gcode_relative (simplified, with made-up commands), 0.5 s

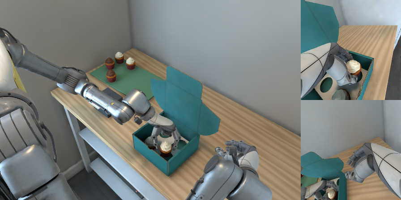R 574 -388 312, 4 85 -52, 98 -13 -14, 22, tips 15 32 134, 25 69 135, 6 70 135, -11 70 131. L 527 -149 98, -16 -30 -94, -88 48 0, 45, tips 14 -20 134, 26 -81 135, 7 -80 135, -11 -45 63. Base. Camera 137 -692 966, 38 63 -67, 84 -54 -3

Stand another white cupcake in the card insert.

T2 G91 G1 X0.2 Y0.4 Z-42.0 A0.0 B0.0 C0.0 S29.9
T2 M100 (thumb) 1.1 1.7 0.9
T2 M100 (middle) 0.5 -1.6 0.7
